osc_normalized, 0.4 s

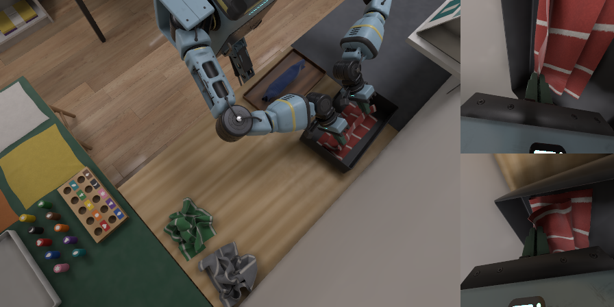R 632 -39 62, 70 17 -70, -71 8 -69, 3. L 618 134 60, 69 15 -70, -72 8 -69, 3. Base. Camera 607 -602 1004, -23 23 -94, 70 71 0

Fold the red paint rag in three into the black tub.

[0.007, 0.002, -0.009, 0.000, 0.000, 0.000, 0.92, 0.007, 0.002, -0.003, 0.000, 0.000, 0.000, 0.93, 0.000, 0.000, 0.000]
